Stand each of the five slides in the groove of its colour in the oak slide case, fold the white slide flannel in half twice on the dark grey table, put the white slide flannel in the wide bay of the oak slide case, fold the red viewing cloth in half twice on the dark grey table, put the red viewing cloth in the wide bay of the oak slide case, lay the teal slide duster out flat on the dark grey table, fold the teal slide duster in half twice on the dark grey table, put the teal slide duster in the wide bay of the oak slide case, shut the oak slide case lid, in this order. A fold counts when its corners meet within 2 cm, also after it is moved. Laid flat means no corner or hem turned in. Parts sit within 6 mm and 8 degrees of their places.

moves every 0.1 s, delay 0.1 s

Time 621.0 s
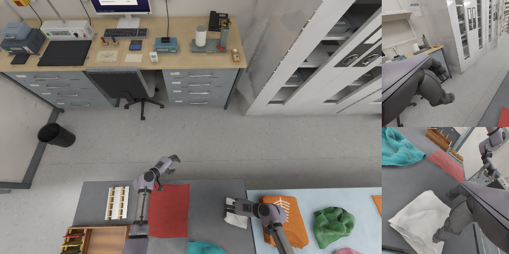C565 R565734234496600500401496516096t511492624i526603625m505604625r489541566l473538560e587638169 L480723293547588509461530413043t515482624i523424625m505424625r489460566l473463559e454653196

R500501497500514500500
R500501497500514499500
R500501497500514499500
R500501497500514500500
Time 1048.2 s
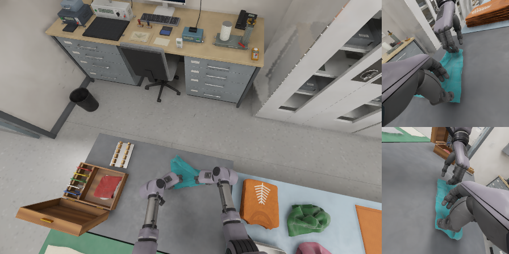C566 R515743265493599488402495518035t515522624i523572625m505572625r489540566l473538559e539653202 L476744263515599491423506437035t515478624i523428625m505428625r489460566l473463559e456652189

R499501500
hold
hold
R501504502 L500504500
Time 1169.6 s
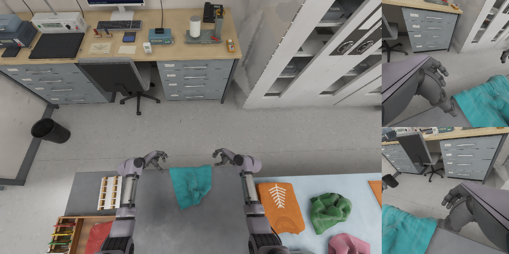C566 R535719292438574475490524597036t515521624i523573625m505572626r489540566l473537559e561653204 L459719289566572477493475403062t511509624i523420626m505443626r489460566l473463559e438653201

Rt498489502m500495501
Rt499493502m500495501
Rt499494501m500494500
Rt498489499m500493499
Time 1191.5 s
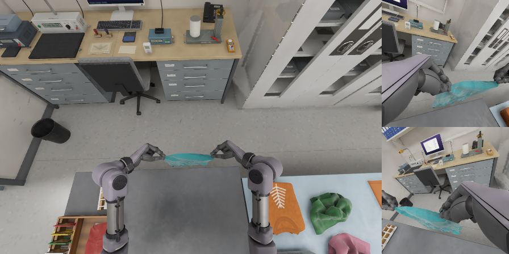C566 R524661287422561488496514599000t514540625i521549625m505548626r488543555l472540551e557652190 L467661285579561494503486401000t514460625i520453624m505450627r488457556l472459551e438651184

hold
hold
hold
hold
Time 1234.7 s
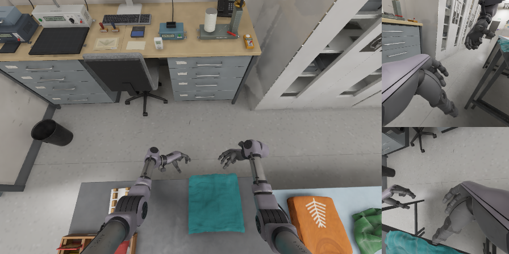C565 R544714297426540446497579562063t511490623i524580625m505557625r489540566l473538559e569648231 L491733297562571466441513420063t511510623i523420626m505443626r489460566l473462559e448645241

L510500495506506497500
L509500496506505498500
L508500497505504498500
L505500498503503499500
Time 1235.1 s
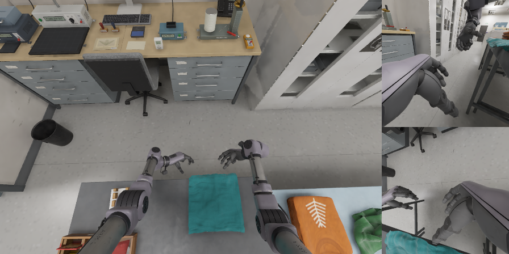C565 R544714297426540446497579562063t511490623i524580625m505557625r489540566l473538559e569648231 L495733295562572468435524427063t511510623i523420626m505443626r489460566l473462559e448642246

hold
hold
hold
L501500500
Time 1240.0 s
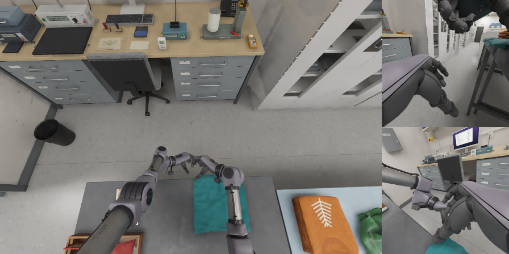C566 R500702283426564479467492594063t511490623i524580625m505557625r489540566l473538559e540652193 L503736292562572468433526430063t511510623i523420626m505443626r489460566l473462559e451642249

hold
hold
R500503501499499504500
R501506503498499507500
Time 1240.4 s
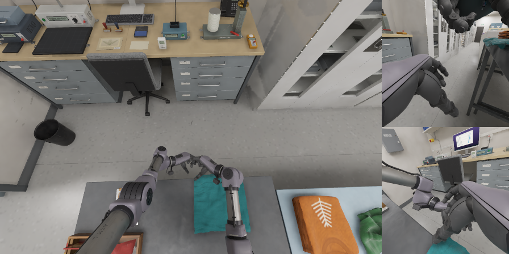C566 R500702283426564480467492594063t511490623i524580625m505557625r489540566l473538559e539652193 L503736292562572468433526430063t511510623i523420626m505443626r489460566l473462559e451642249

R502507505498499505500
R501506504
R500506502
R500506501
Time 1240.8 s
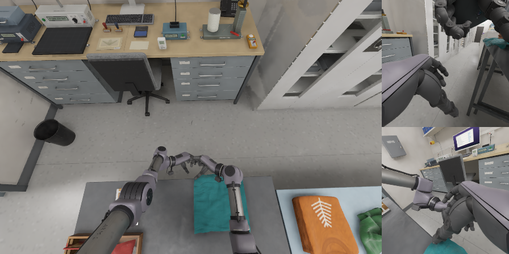C566 R500704284422559477466492594063t511490623i524580625m505557625r489540566l473538559e544653196 L503736292562572468434526430063t511510623i523420626m505443626r489460566l473462559e451642249

R500505501
R500504500
hold
R500501497
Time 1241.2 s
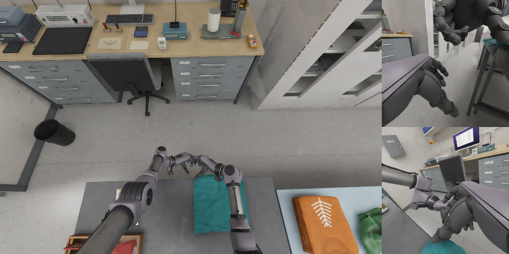C566 R500707284422559477466492594063t512490623i524580625m505557625r489540566l473538559e544653198 L503736292562572468433526430063t511510623i523420626m505443626r489460566l473462559e451642249

R500500495t499501500
R500500494t499500500
R500501495
R500501496
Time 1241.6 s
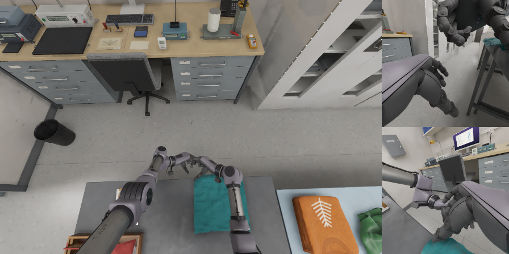C566 R500707283422559477466492594062t512491624i524580625m505557625r489540566l473538559e544653196 L503736292562572468433526430063t511510623i523420626m505443626r489460566l473462559e451642249

R500500497
hold
hold
hold
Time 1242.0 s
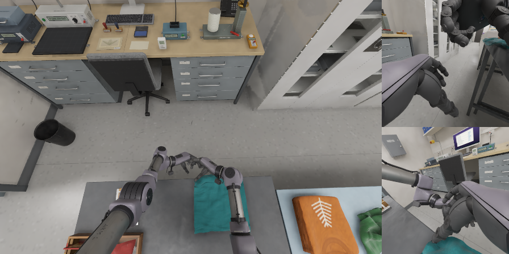C566 R500707282422559477466492594063t512491624i524580625m505557625r489540566l473538559e544653195 L503736292562572468433526430063t511510623i523420626m505443626r489460566l473462559e451642249

R500501501
R500501503
R501501505
R500500506
R500500505
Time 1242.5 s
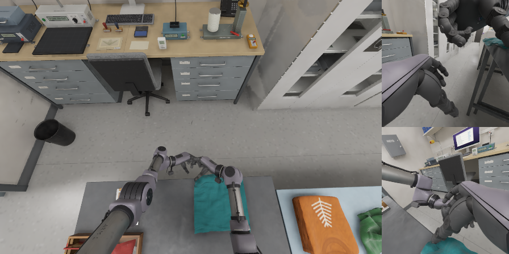C566 R500707283422559477466492594064t513490624i524580625m505557625r489540566l473538559e545653196 L503736292562572468433526430063t511510623i523420626m505443626r489460566l473462559e451642249

R500500503
R500498501
R500495499
R500493496
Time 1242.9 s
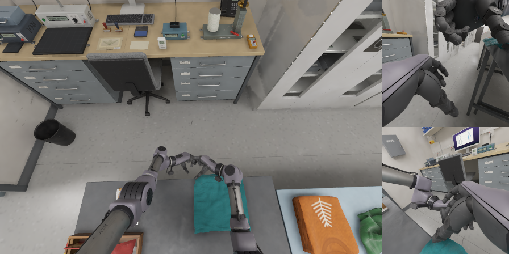C566 R500706284422559477466492594063t512490624i524580625m505557625r489540566l473538559e545653197 L503736292562572468433526430063t511510623i523420626m505443626r489460566l473462559e451642249

R501493493
R502496491
R502500490
R501504492
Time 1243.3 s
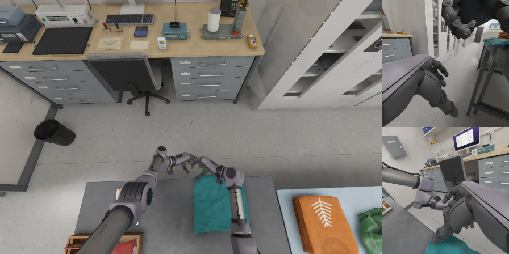C566 R501704281422559477466492594063t511491624i524580625m505557625r489540566l473538559e544653194 L503736292562572468433526430063t511510623i523420626m505443626r489460566l473462559e451642249

R500507496
R500507499
R501505500
R501502502
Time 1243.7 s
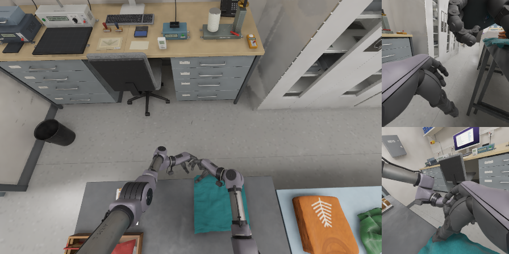C566 R501706279422559477466492594063t512491624i524580625m505557625r489540566l473538559e545652193 L503736292562572468433526430063t511510623i523420626m505443626r489460566l473462559e451642249

R500501503
R499501505
R499501506
R500500507
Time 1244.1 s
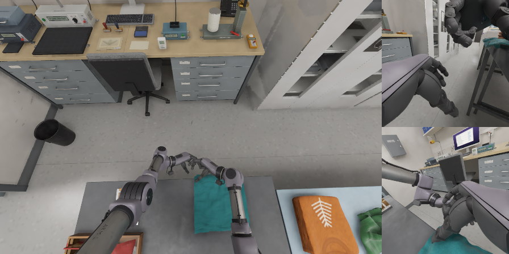C566 R501707281422559477466492594064t513490623i524580625m505557625r489540566l473538559e545653194 L503736292562572468433526430063t511510623i523420626m505443626r489460566l473462559e451642249

R500500506
R500501504
R500500503
R500497501
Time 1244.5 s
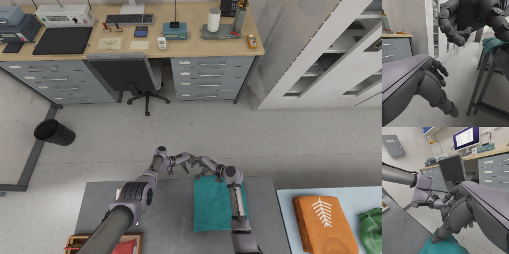C566 R501707283422559477466492594064t513490623i524580625m505557625r489540566l473538559e545653196 L503736292562572468433526430063t511510623i523420626m505443626r489460566l473462559e451642249

R501493501
R505490501
R509488502
R507492501
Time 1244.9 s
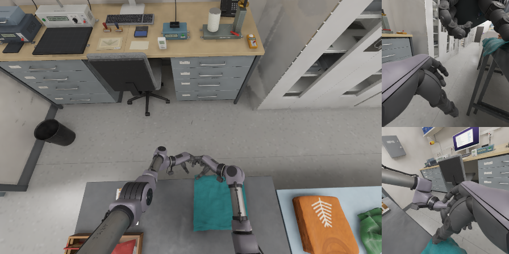C566 R502704284422559477466492594063t511490623i524580625m505557625r489540566l473538559e546653196 L503736292562572468433526430063t511510623i523420626m505443626r489460566l473462559e451642249

hold
hold
hold
hold
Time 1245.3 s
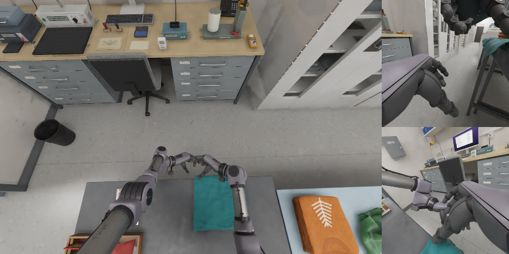C566 R503702284422559477466492594063t511490623i524580625m505557625r489540566l473538559e547653195 L503736292562572468433526430063t511510623i523420626m505443626r489460566l473462559e451642249

hold
R500500501
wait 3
R500498500 L500498500e500498500
R500492500e500492500 L500492500e500492500
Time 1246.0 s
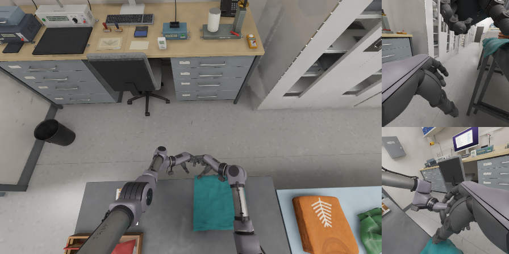C566 R503702284422559477466492594063t511490623i524580625m505557625r489540566l473538559e547653196 L503736292562572468433526430063t511510623i523420626m505443626r489460566l473462559e451642249

R500484500e500484500 L500484500e500484500
R500477500e500479499 L500477500e501484491
R500473500e499477499 L500472500e504494468
R500474500e499478498 L500473498e504494470
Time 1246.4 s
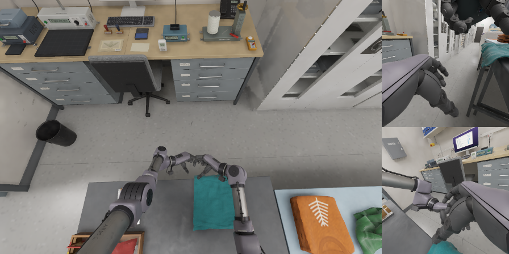C566 R507696284422559477466492594063t511490623i524580625m505557625r489540566l473538559e550648195 L506731292562572468433526430063t511510623i523420626m505443626r489460566l473462559e454637248

R500478499e500479499 L500478498e501484490
R500481501e500480500 L500480501e500479502
R500480501e500480500 L500479502e500480500
R500480500e500480500 L501480499e500479501
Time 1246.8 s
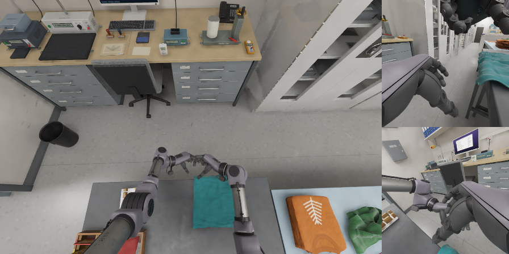C565 R510696285423559475464492593063t511490623i524580625m505557625r489540566l473538559e556649197 L509730293562572470435526429063t511510623i523420626m505443626r489460566l473462559e460642240

R500485499e501480501 L501485499e497467525
Re501486502 Le495468534
hold
hold
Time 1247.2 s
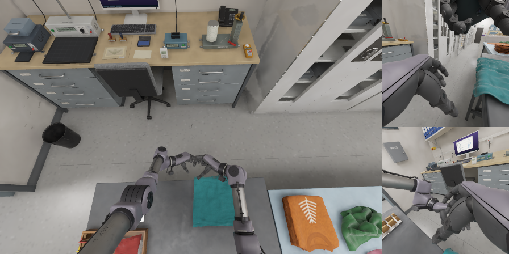C565 R506701285422559477466492594063t511490623i524580625m505557625r489540566l473538559e551651196 L506734293562572469434526430063t511510623i523420626m505443626r489460566l473462559e454641249

L500501498
hold
R500499501
R503500501498501500500 L496500501497498501500e500505491
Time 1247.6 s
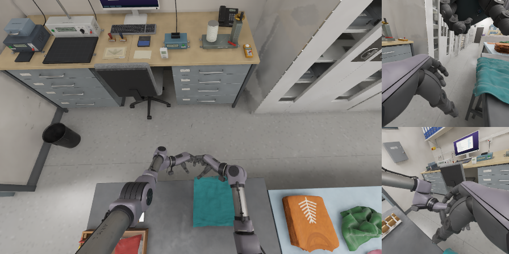C565 R507701285422559477466492594063t511490623i524580625m505557625r489540566l473538559e551652196 L506735292562572468434526430063t511510623i523420626m505443626r489460566l473462559e454640250

R507501503497502499500 L492500503494496501500e499510482
R509502504495502499500 L490499504492495502500e498510482
R510502505494502498500 L489499505492495502500
R511503506494502498500 L487499506491494503500
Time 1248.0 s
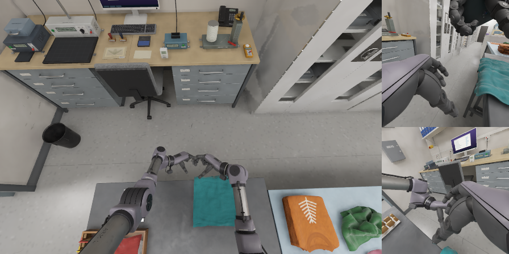C565 R509701285422558476468496595063t511490623i524580625m505557625r489540566l473538559e552652197 L503735293562571466437519425063t511510623i523420626m505443626r489460566l473462559e454643244

R511504506494502498500 L486499505490493503500
R511505505493503498500 L486499504489493502500
R512504506493503498500 L485500504489493502500
R511505508492503498500 L483499506488493503500
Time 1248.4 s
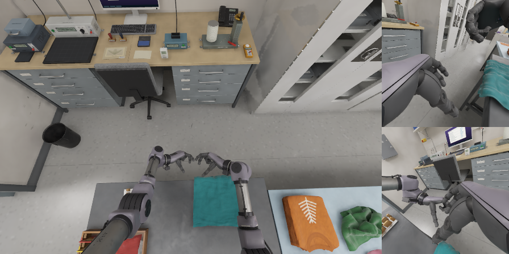C565 R514703288423558473471506595063t511490623i524580625m505557625r489540566l473538559e555653200 L497734295563567461444505417063t511510623i523420626m505443626r489460566l473462559e452645241

R511506507492503498500 L483500504488492504500
R510507507492503497500 L482500504487492504500
R509507507492503497500 L483500502487492503500
R508508508491503498500 L482500503487491503500
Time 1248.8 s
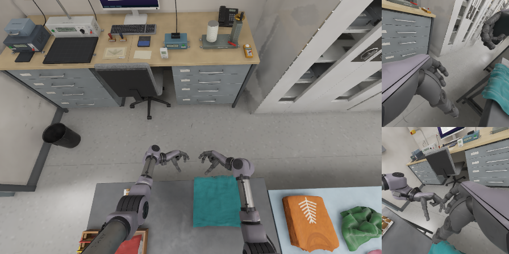C565 R519705291424557469476519595063t511491623i524580625m505557625r489540566l473538559e558653204 L490734297565563457454487412063t511510623i523420626m505443626r489460566l473462559e450646239

R508508509491503498500 L481501501486491504500
R506508507491503497500 L482500501487492504500
R505508508491503497500 L481500500487492503500
R504509508492503497500 L481501499487492503500
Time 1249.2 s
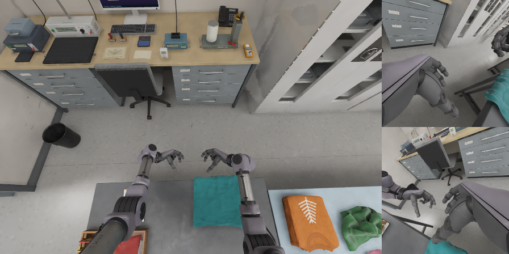C565 R522709294424555465481532593063t511491623i524580625m505557625r489540566l473538559e559653210 L482734297567557453467467412063t511510623i523420626m505443626r489460566l473462559e448647238

R503510508492503497500 L481501499486491504500
R502510507492503497500 L483500500487492503500
R502510507492503498500 L483501499488492503500
R502511508492503498500 L483501499488492503500
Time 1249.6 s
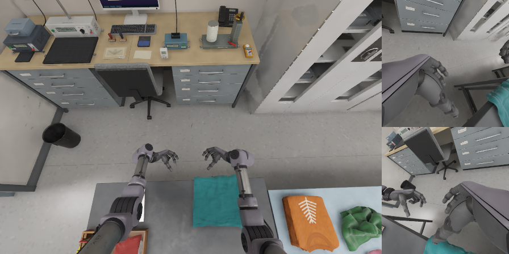C565 R523712297425554462486543589063t511491624i524580625m505557625r489540566l473538559e558653216 L475734297571552451478450416063t511510623i523420626m505443626r489460566l473462559e445647238

R503512508492503497500 L483500498488493503500
R502511508493503497500 L484500499489493503500
R501511507493503498500 L485500499489493503500
R501510506494502498500 L486501498490494502500
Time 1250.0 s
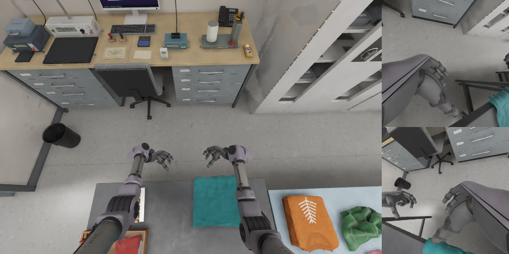C565 R524718301425551459492555583063t511491624i524580625m505557625r489540566l473538559e557652223 L467734296575545451491434425063t511510623i523420626m505443626r489460566l473462559e442646239

R501509506494502498500 L486501498491495502500
R500509505495502498500 L488500498492495502500
R500509504496502498500 L490500498492496502500
R500505502497501499500 L494500499495497502500
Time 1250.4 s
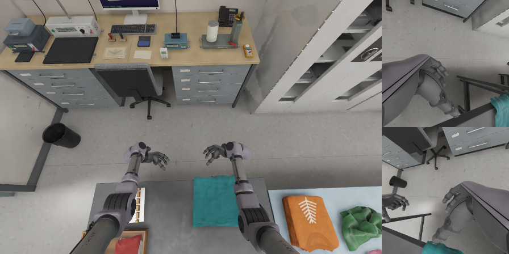C565 R524722303425549457496562578063t511491624i524580625m505557625r489540566l473538559e556651229 L461734296578541452500424435063t511510623i523420626m505443626r489460566l473462559e439645240

hold
R501500500 L500500499500500500500
L501500499
hold
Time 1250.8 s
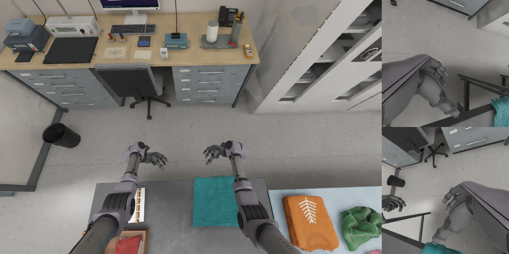C565 R524723303425549456497564576063t511491624i524580625m505557625r489540566l473538559e556650231 L460734295578540452502421438063t511510623i523420626m505443626r489460566l473462559e439645241

B497493500
B491481500
B484467499
B478457499
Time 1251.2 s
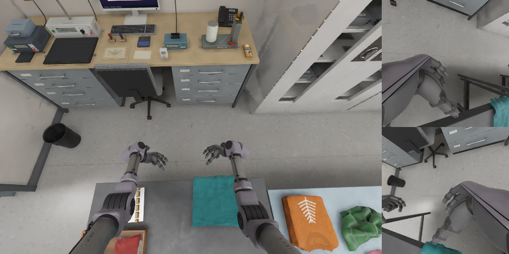C566 R524727300424549456497564577063t511491624i524580625m505557625r489540566l473538559e556654227 L459737291578540452503421438063t511510623i523420626m505443626r489460566l473462559e439649236

B475450499
B475449500
B477453500
B480461499
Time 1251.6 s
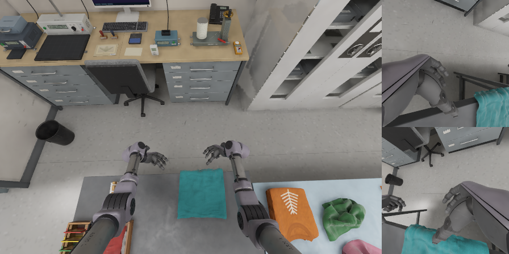C566 R527725298425549456497564577063t511491624i524580625m505557625r489540566l473538559e558652226 L462735290578540452502421438063t511510623i523420626m505443626r489460566l473462559e441647236

B486473499
B493487500
hold
hold
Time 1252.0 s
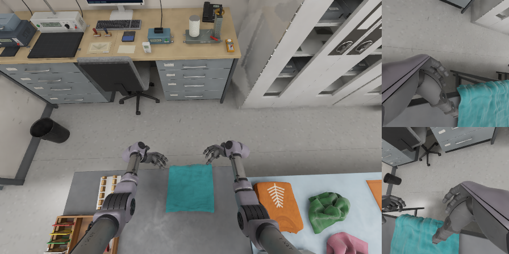C565 R524723301424549458499564577063t511491624i524580625m505557625r489540566l473538559e553650229 L459734294577540450501421438063t511510623i523420626m505443626r489460566l473462559e436645241

hold
hold
hold
hold
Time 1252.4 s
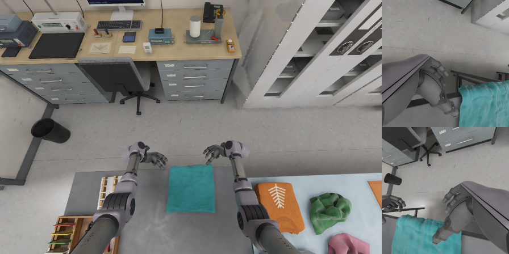C566 R522723298424549456497564577063t511491624i524580625m505557625r489540566l473538559e553650226 L458734290578540452502421438063t511510623i523420626m505443626r489460566l473462559e436645235

Li500504500m500496500
Li500504501
Li500504501m500496500
Li500504500m500496499
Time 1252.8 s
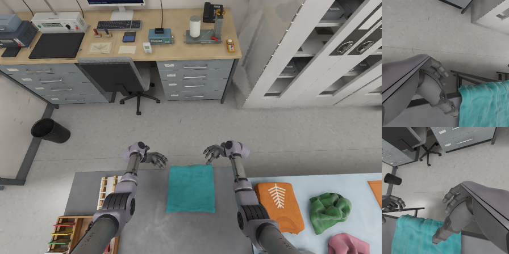C566 R522723298424549456497564577063t511491624i524580625m505557625r489540566l473538559e553650226 L458734290578540452502421438063t511510623i523423626m505440626r489460566l473462559e436645235

Li500504500m500496499
Li500504500m500496499
Li500504500m500495500
Li500504500m500494500
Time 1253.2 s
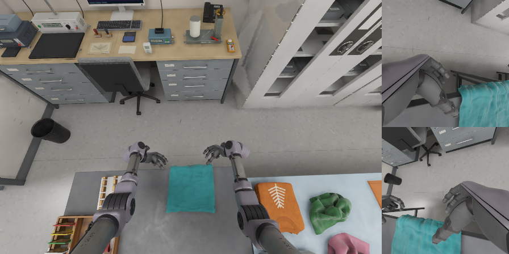C566 R522723298424549456497564577063t511491624i524580625m505557625r489540566l473538559e553650226 L458734290578540452502421438063t511510623i523427626m505435624r489460566l473462559e436645235

Li500504500m500494501
Li500504500m500493501
Li500504500m500493501
Li500504500m500494500
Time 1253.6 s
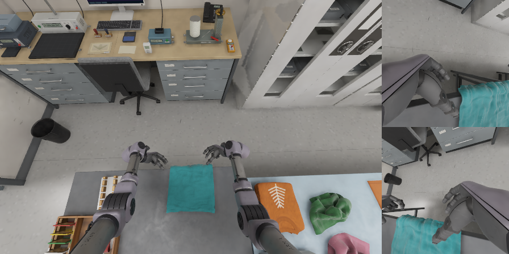C566 R522723298424549456497564577063t511491624i524580625m505557625r489540566l473538559e553650226 L458734290578540452502421438065t511510623i522433626m505427625r489460566l473462559e436645235

Li500504500m500494500
Li500505500m500494500
Li500505499m500494500
L500500501i500505499m500494500
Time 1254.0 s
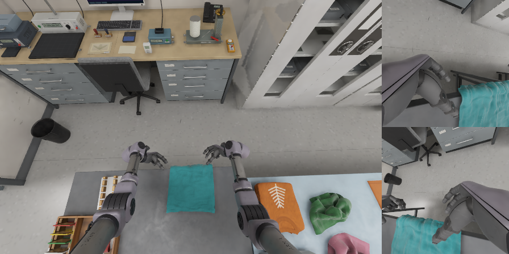C566 R522723298424549456497564577063t511491624i524580625m505557625r489540566l473538559e553650226 L458734290578540452502421438066t511510623i522438626m505419626r489460566l473462559e436645235

hold
hold
hold
L503500500
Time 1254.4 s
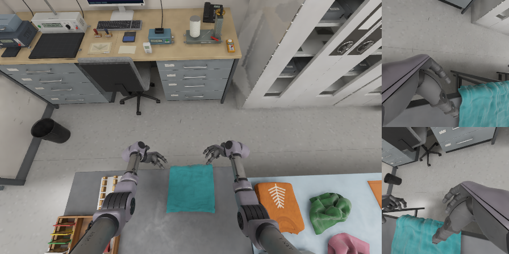C566 R522723298424549456497564577063t511491624i524580625m505557625r489540566l473538559e553650226 L458734290578540452502421438067t511510623i521443625m505413626r489460566l473462559e436645236

L506500501
L508500502499500500500
L509500502
L510500501
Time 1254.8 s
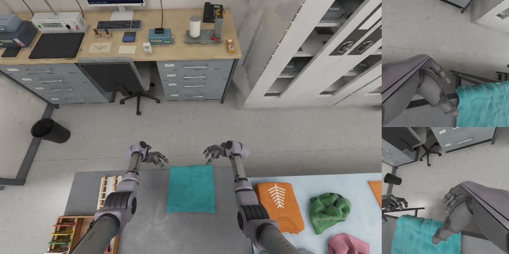C566 R522723298424549456497564577063t511491624i524580625m505557625r489540566l473538559e553650226 L460734291578539451502421439067t511510623i521443625m505413626r489460566l473462559e437645236

L511500500
L511501500499500500500
L512501501
L513501502
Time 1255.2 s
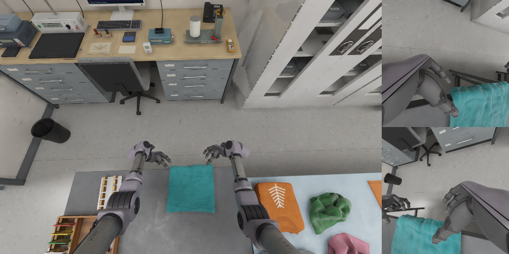C566 R522723298424549456497564577063t511491624i524580625m505557625r489540566l473538559e553650226 L465734291578539451502420440067t511510623i521443625m505413626r489460566l473462559e440645237

L513502500499500500500
L513502499
L513503498499500500500
L511504497
